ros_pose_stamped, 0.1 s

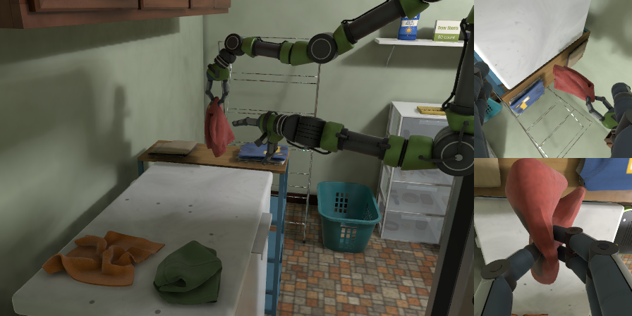R 789 -385 1127, 0 1 -100, -99 -13 0, 0, tips 0 -9 147, 12 4 148, -12 3 148. L 587 7 1101, 57 -56 -60, 69 -8 72, 126, tips 0 75 146, 12 -74 146, -12 -74 146. Base. Camera 415 1167 1496, 17 -92 -36, -98 -19 2
right_pose: {position: {x: 0.7888, y: -0.3852, z: 1.1268}, orientation: {x: -0.753, y: 0.658, z: 0.001, w: 0.003}}
right_gripper: {position: 0.0000}
right_thumb: {thumb_x: 0.0000, thumb_y: -0.0094, thumb_z: 0.1469}
right_index: {index_x: 0.0115, index_y: 0.0043, index_z: 0.1476}
right_middle: {middle_x: -0.0115, middle_y: 0.0032, middle_z: 0.1478}
left_pose: {position: {x: 0.5866, y: 0.0068, z: 1.1010}, orientation: {x: 0.732, y: 0.516, z: 0.081, w: 0.437}}
left_gripper: {position: 0.1261}
left_thumb: {thumb_x: 0.0000, thumb_y: 0.0748, thumb_z: 0.1458}
left_index: {index_x: 0.0115, index_y: -0.0743, index_z: 0.1463}
left_middle: {middle_x: -0.0115, middle_y: -0.0744, middle_z: 0.1464}
base: {forward: 0.0000, left: 0.0000, turn_left: 0.000}

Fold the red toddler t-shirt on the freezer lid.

right_pose: {position: {x: 0.7880, y: -0.3874, z: 1.1270}, orientation: {x: -0.752, y: 0.659, z: 0.001, w: 0.004}}
right_gripper: {position: 0.0003}
right_thumb: {thumb_x: 0.0000, thumb_y: 0.0074, thumb_z: 0.1390}
right_index: {index_x: 0.0115, index_y: -0.0076, index_z: 0.1417}
right_middle: {middle_x: -0.0115, middle_y: -0.0097, middle_z: 0.1419}
left_pose: {position: {x: 0.5858, y: 0.0050, z: 1.1013}, orientation: {x: 0.732, y: 0.516, z: 0.081, w: 0.437}}
left_thumb: {thumb_x: 0.0000, thumb_y: 0.0747, thumb_z: 0.1458}
left_index: {index_x: 0.0115, index_y: -0.0743, index_z: 0.1464}
left_middle: {middle_x: -0.0115, middle_y: -0.0743, middle_z: 0.1465}
base: {forward: 0.0146, left: 0.0563, turn_left: -0.002}
